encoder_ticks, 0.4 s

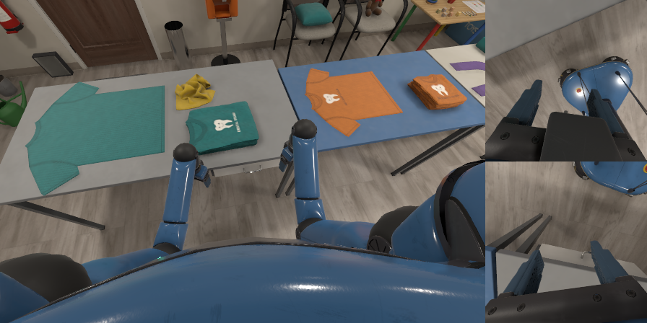R joints 6 6 107 0 -113 -34, 459 -253 894, 0 0 -100, -47 88 0, 73. L joints -12 3 102 0 -105 -16, 447 136 848, 0 -1 -100, -47 -88 0, 73. Torso joints 719. Base. Head -7 61. Camera 95 -8 1627, 48 -6 -88, -12 -99 0
2112,2116,3268,2047,759,1666,73,1911,2087,3206,2051,853,1869,73,719,0,0,2048,1968,2746

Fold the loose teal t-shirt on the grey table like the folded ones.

2103,2116,3267,2047,760,1501,64,1944,2080,3237,2049,828,1661,65,719,0,0,2048,1968,2746
